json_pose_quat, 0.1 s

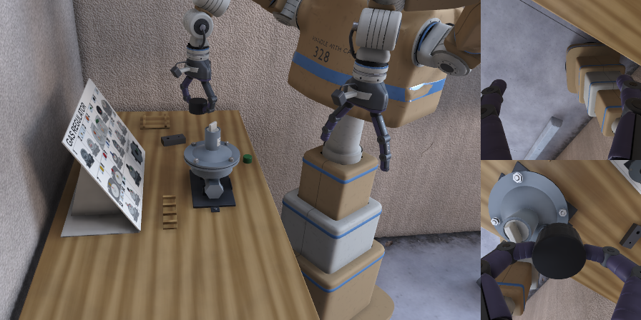R 434 -204 234, -1 0 -100, 9 -100 0, 45, tips 0 -33 131, 0 28 130. L 398 294 321, 0 0 -100, 0 -100 0, 126, tips 0 75 146, 0 -74 147. Base. Camera 1068 724 714, -57 -66 -49, -77 63 5
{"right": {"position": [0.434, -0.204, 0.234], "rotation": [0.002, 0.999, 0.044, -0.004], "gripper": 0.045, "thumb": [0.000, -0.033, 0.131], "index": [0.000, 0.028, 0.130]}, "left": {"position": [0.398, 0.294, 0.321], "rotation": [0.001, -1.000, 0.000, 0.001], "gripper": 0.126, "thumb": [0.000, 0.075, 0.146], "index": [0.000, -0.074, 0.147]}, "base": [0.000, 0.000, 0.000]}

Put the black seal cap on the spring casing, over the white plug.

{"right": {"position": [0.431, -0.169, 0.252], "rotation": [-0.002, 0.976, 0.216, -0.004], "gripper": 0.030, "thumb": [0.000, -0.021, 0.126], "index": [0.000, 0.012, 0.124]}}
